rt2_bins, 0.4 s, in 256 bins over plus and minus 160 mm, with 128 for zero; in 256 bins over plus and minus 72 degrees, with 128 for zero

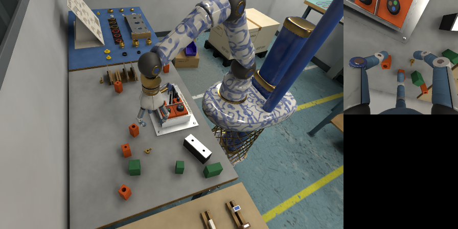R 536 108 121, 0 2 -100, 8 100 2, 63, tips 0 -40 146, 34 20 146, -34 20 146. Base. Camera 653 561 705, -26 -59 -77, -94 33 7

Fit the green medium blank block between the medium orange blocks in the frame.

0 172 191 127 127 127 121 141 128 128 128 128 128 128 128 128 128 128 128 128
